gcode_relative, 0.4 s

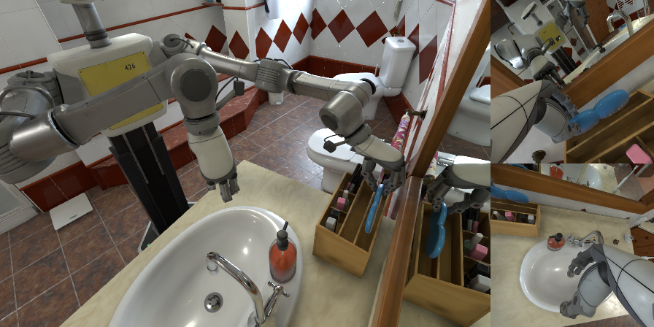R 658 0 311, -49 18 -85, 80 -30 -52, 65, tips 12 10 134, 26 91 136, 7 91 135, -11 43 71. L 896 326 185, 16 5 -99, -96 -23 -16, 7, tips 16 -37 134, 25 -59 135, 7 -60 135, -11 -55 131. Camera 1034 -205 686, -62 46 -64, 66 74 -11

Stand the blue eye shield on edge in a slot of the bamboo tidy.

T1 G91 G1 X0.0 Y0.0 Z0.0 A0.0 B0.0 C0.0 S64.9
T2 G91 G1 X1.0 Y0.4 Z-27.8 A0.0 B0.0 C0.0 S0.0
